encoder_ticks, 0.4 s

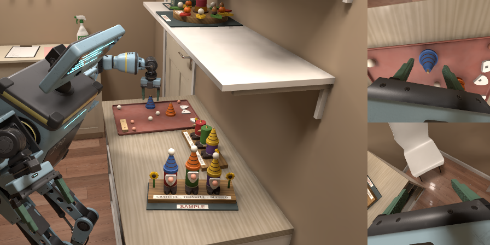R joints 151 101 -82 134 -93 98 -136, 367 -471 267, 55 -14 -82, -25 -97 0, 110. L joints 119 115 -91 93 -90 88 79, 231 709 64, -1 -1 -100, 98 19 -1, 72. Torso joints 373. Base. Camera 840 -1062 920, -20 86 -48, 97 25 5
3760,3200,1116,3576,991,3161,505,110,3397,3351,1008,3101,1029,3051,2947,72,373,0,0,2048

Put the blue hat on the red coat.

3761,3201,1116,3576,991,3161,505,110,3394,3354,1001,3106,1028,3042,2947,72,373,0,0,2048
